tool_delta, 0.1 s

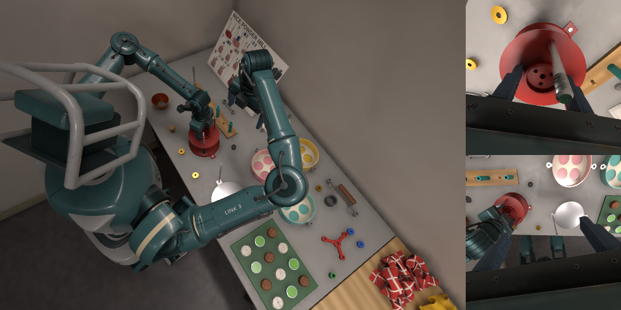R 97 638 453, 0 100 0, 73 0 -68, 110. L -46 919 544, 4 100 -2, 47 0 88, 64. Base. Camera 1020, 8 90 43, 100 -9 0

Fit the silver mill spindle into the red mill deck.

L500500492500500500506 B500500500
